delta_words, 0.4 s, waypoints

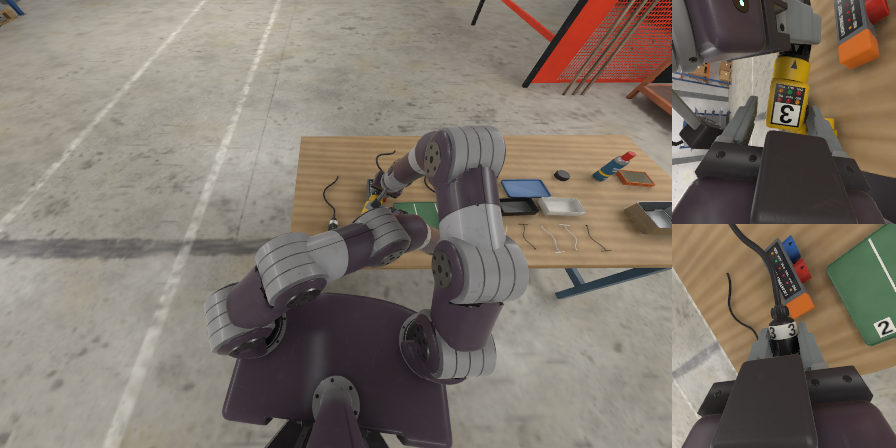R 160 646 537, -9 89 45, 90 26 -34, 39. L 133 641 434, -56 44 70, 47 87 -17, 72. Camera 1686, 0 85 52, 100 0 0

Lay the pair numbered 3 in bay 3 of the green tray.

R up 1 tipaway 0 close 39 L right 1 up 2 near 8 tipaway 0
